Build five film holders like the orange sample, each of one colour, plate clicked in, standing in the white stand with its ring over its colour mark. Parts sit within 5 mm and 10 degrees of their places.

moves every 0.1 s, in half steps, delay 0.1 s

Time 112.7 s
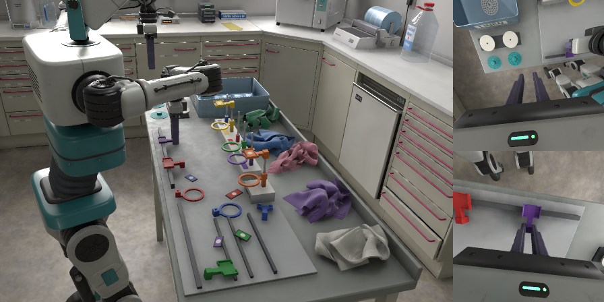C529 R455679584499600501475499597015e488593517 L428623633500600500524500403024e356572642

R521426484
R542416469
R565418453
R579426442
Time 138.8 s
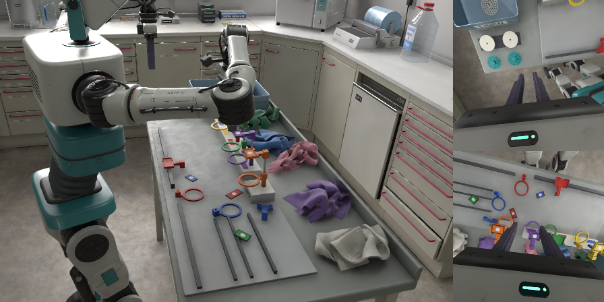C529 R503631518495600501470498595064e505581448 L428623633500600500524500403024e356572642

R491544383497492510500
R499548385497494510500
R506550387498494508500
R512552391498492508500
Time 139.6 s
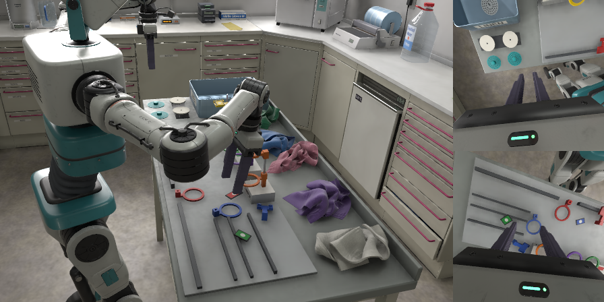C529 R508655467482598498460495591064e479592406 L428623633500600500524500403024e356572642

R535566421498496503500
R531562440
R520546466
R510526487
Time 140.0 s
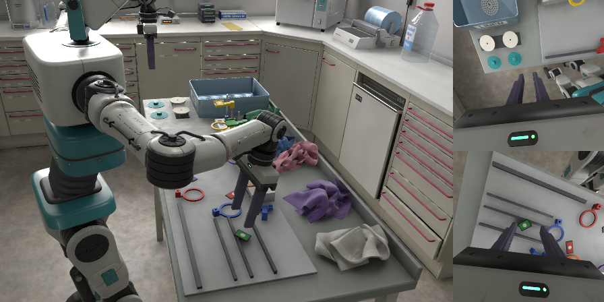C529 R514667454480598497458495591064e476592403 L428623633500600500524500403024e356572642

R503510499
R500504500
hold
hold
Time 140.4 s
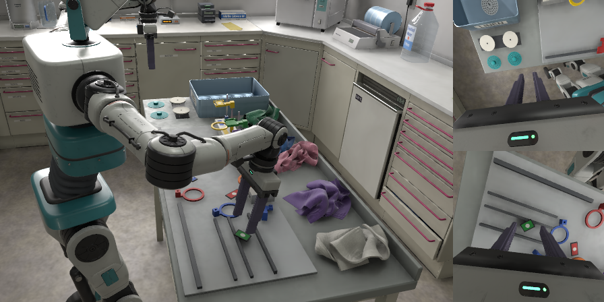C529 R515670454481598497458495591064e476593403 L428623633500600500524500403024e356572642

hold
R502514501
R502530501
R500540500
R500540500
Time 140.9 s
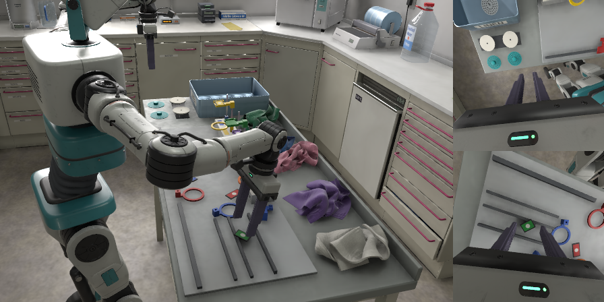C529 R515673454481598496458495591064e476593403 L428623633500600500524500403024e356572642

R500530500
R500518500
R500510500
hold
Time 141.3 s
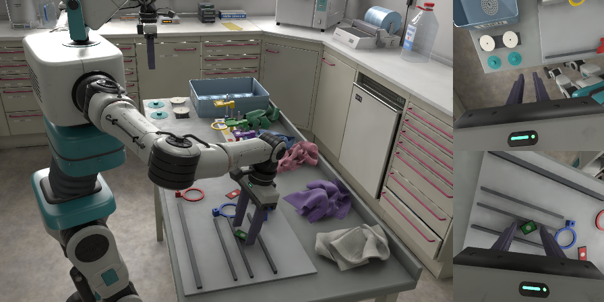C529 R515679454481598497458495591064e477594404 L428623633500600500524500403024e356572642

R500502500
R500502500500500500483
R500500500
hold
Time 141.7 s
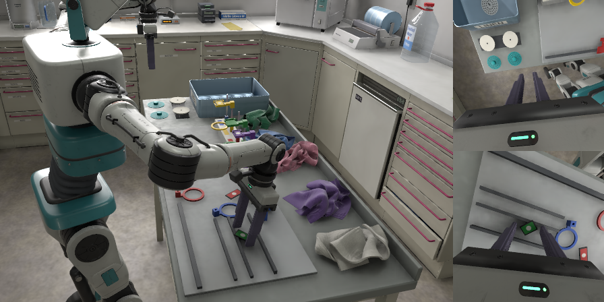C529 R515680454481598496458495591064e477594404 L428623633500600500524500403024e356572642

hold
hold
hold
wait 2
R500490500
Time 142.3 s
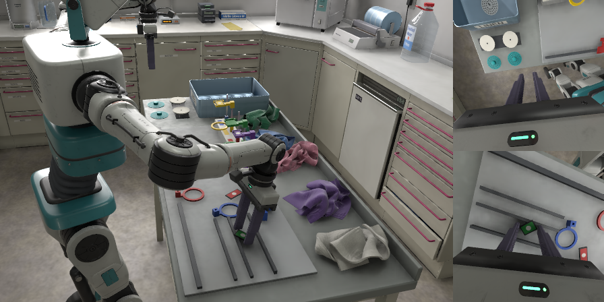C529 R515680454481598497458495591050e477594404 L428623633500600500524500403024e356572642

R499476502
R491450511
R482430526500504500500
R465424556499516497500
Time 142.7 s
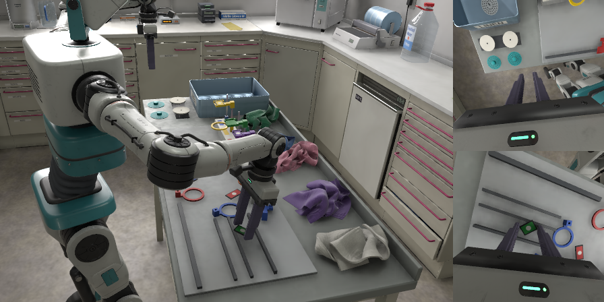C529 R514674455481598497458495591050e476593403 L428623633500600500524500403024e356572642

R454428582501524494500
R452436597502528492500
R454442605502532492500e539492532 Le500502500
R460446611501532494500
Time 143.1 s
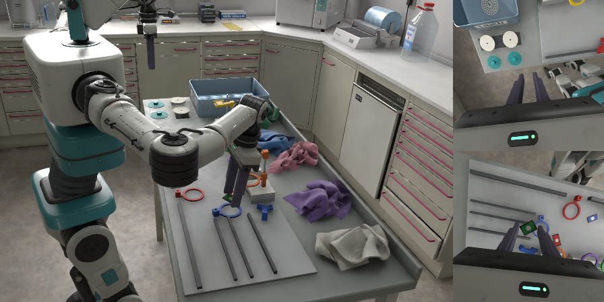C529 R505659470486599500473496596050e478592405 L428623633500600500524500403024e356572642

R467448613501532494500
R473454616501532494500
R482454617502532492500
R491456620502532492500
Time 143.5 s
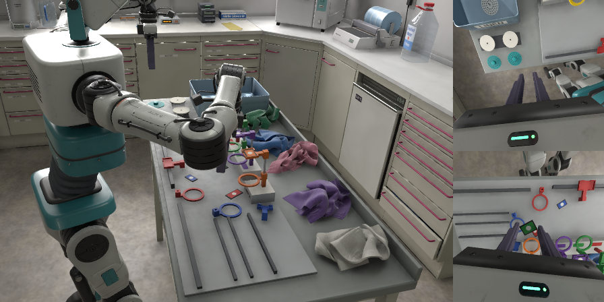C529 R498647495492600503496497600050e492590419 L428623633500600500524500403024e356573642

R497460622502532492500e554470616
R508466623501532491500e543464623
R518470622501532491500
R528476621500530493500
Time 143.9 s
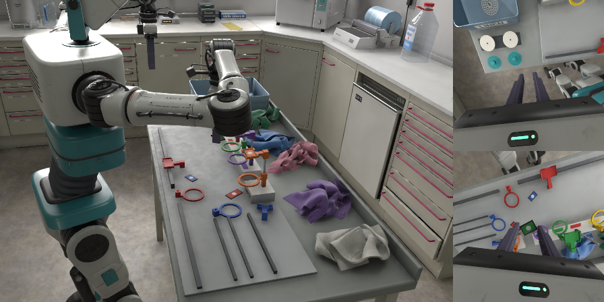C529 R497638521499600504519497598050e504583445 L428623633500600500524500403024e356572642

R535484616500528493500
R542500602499520495500
R541516580
R528522547502502497500
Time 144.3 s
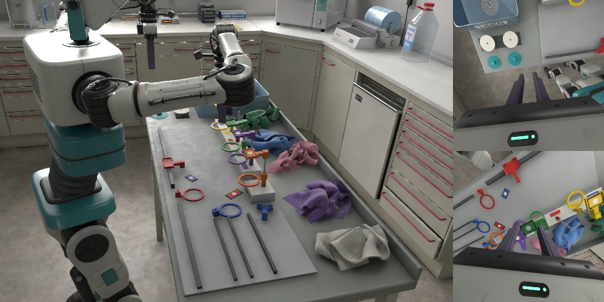C529 R503635546504600501538497592050e506579471 L428623633500600500524500403024e356573642

R514518515
R506510501503500499500
R503506499
hold
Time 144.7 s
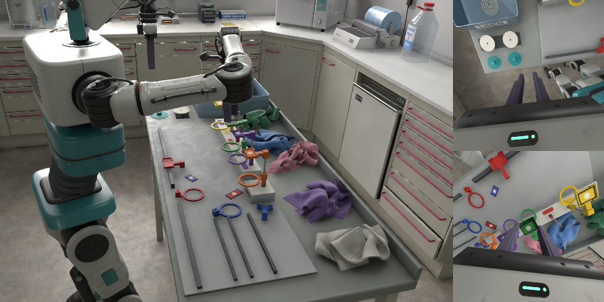C529 R507638552505600502539496592050e506581476 L428622633500600500524500403024e356573642

hold
hold
R500504500
R499510502502500501500
R501512503
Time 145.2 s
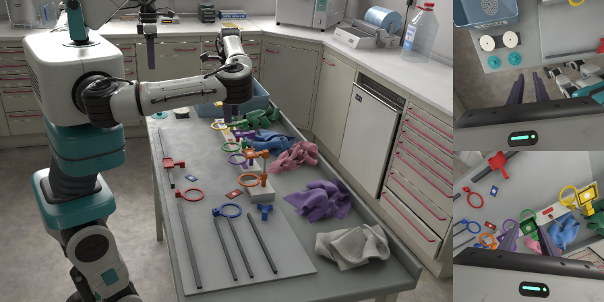C529 R507639552505600502539496592050e506582476 L428623633500600500524500403024e356573642

R502510501
R501506498
R498504499500500500506
R500502500
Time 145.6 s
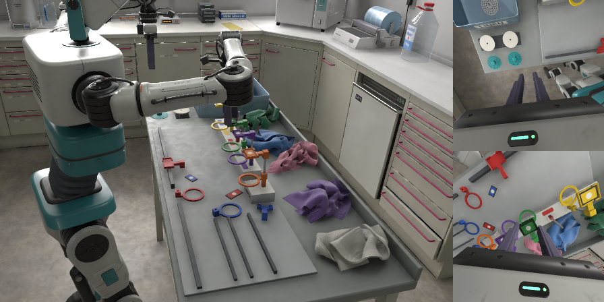C529 R507641553505600503539495592050e506582476 L428623633500600500524500403024e356573642

hold
hold
hold
hold
R500496500499494495460
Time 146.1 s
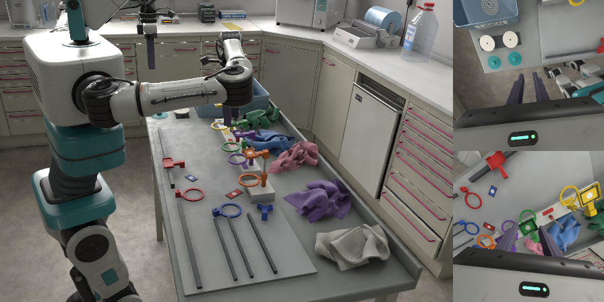C529 R507641553505600503539495592056e506582476 L428623633500600500524500403024e356573642

R503494499499484490460
R504492500497468482460
R507492500495456474500
R506494501495448469460
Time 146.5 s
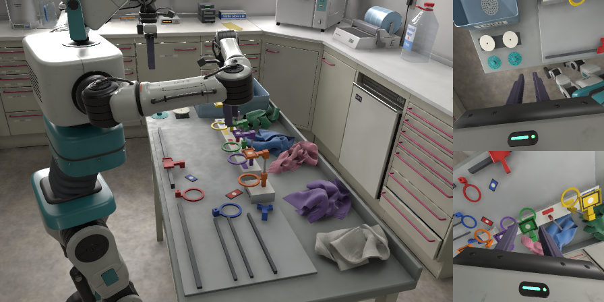C529 R508640553512599503527494596055e506581476 L428623633500600500524500403024e356573642

R506496501493444468467
R506498501494450471500
R506502501495458476500e499488490
R503510502497476486500
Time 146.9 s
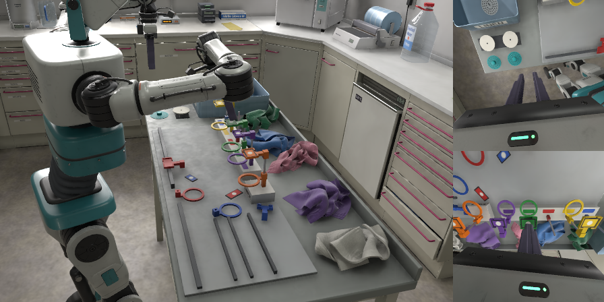C529 R509639553533594508486496599000e506579475 L428623633500600500524500403024e356573642

R500516500500492496500
R499518502
R500518500
R501520498
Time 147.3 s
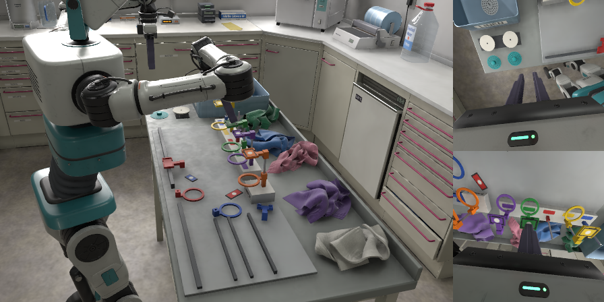C529 R509641553538592512475498597000e506578473 L428622633500600500524500403024e356572642

R503522499
R504520498
R504518498
hold
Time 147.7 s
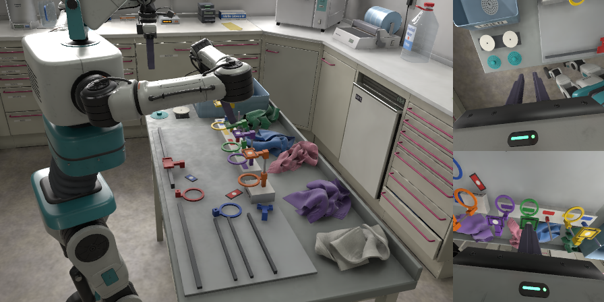C529 R509643553538592512475498597000e506579473 L428622633500600500524500403024e356572642

hold
hold
R505508496
R505496496
R501472494
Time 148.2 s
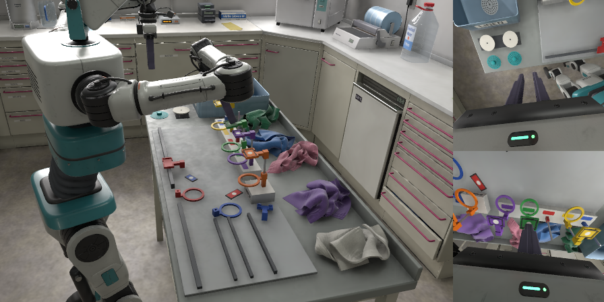C529 R509642553538592512475498597000e506579473 L428623633500600500524500403024e356573642

R492452486498502503500
R468456460496502511500
R446480431495504520529
R433508413494504526500
